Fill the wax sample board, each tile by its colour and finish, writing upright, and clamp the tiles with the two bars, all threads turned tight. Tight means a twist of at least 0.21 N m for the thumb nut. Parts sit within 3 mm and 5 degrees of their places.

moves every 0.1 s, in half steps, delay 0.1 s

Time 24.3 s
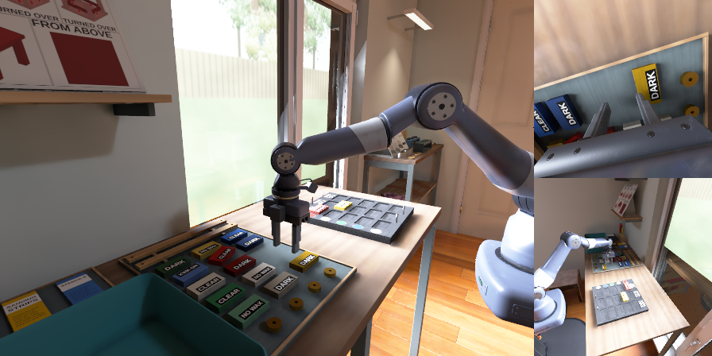C514 R512588415500600500578500437048e592500411

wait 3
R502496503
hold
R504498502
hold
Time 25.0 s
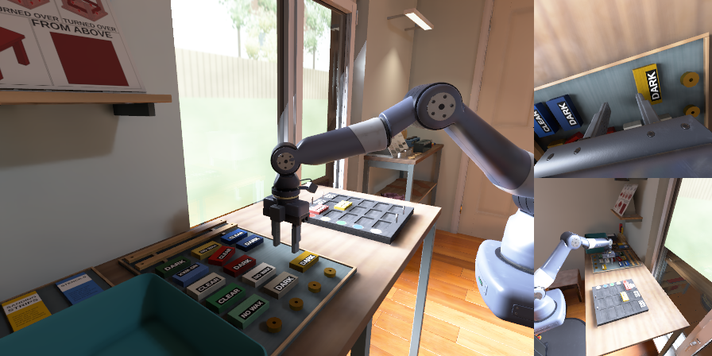C514 R512588415500600500578500437048e592500411

hold
R511496498
R519494492
R531494485
R539494479
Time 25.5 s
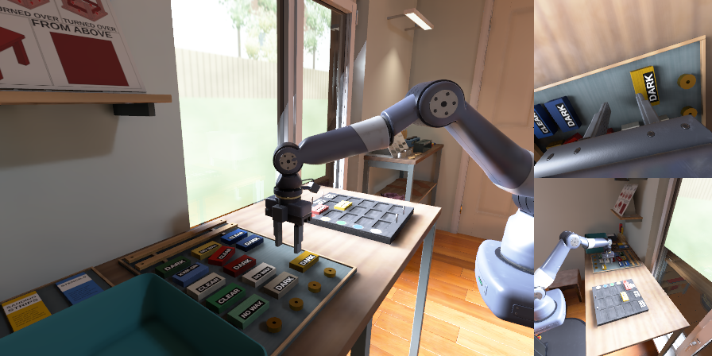C514 R514588414500600500578500437048e594498411

R540494481498502501500
R534496483
R526498488
R516500492
